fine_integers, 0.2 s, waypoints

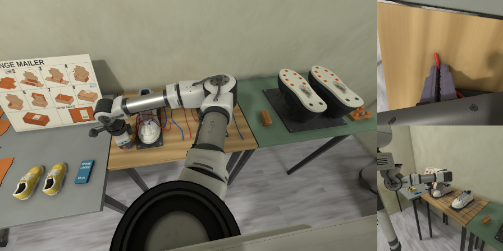R 622 190 13, 1 -1 -100, 94 35 0, 4. Base. Head -9 54. Camera 241 -12 619, 59 -10 -80, -16 -99 0
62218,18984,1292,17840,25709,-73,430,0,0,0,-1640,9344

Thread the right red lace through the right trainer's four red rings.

62384,20351,5509,18096,25576,287,0,28,10,1,-1636,9342
